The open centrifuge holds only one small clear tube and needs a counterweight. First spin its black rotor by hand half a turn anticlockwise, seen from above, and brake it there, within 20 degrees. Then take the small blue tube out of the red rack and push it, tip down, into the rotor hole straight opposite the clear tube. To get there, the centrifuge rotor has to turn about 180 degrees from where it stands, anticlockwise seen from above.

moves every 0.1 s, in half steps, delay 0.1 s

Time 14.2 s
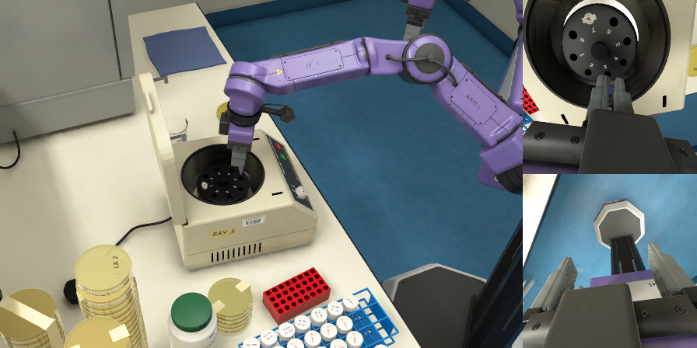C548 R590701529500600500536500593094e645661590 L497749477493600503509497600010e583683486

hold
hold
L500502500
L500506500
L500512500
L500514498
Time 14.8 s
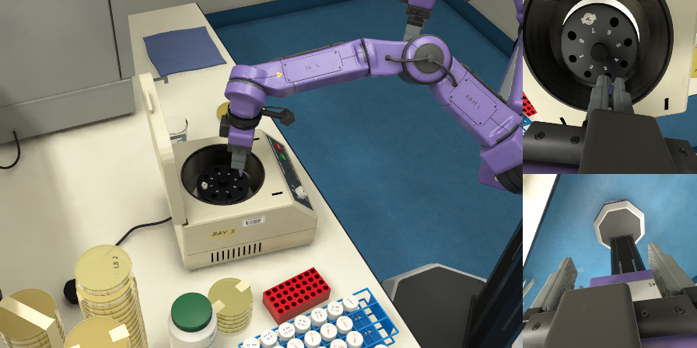C548 R590701529500600500536500593094e645661590 L497750477493600503509497600010e583683486

L500516498
L500516500
L502516500
L502514500
L502514500
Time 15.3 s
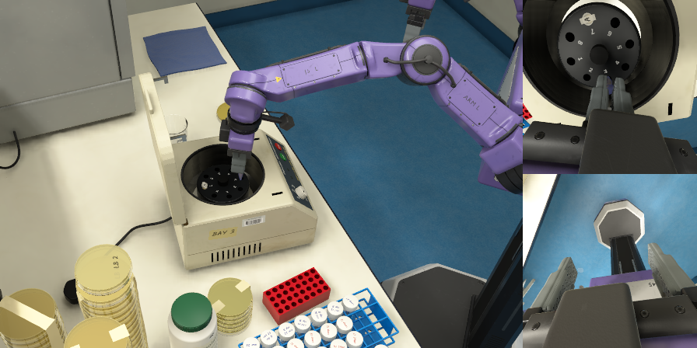C548 R590701529500600500536500593094e645661590 L497753477493600503509497600010e583684487

L500512500
L500510500
L500508500
L500508500
L500508500
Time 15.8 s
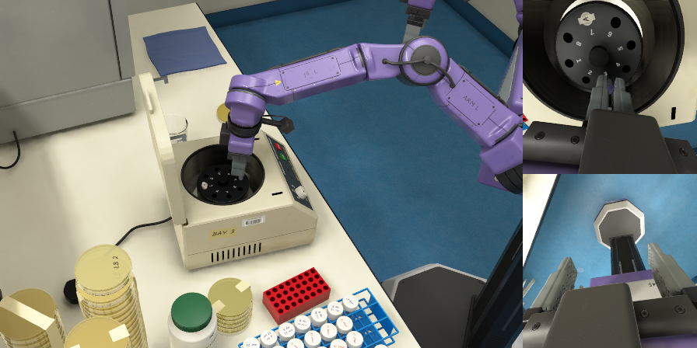C548 R590701529500600500536500593094e645661590 L497755477493600503509497600010e583685487

L500510500
L500512500
L500514500
L500514500
L500512500
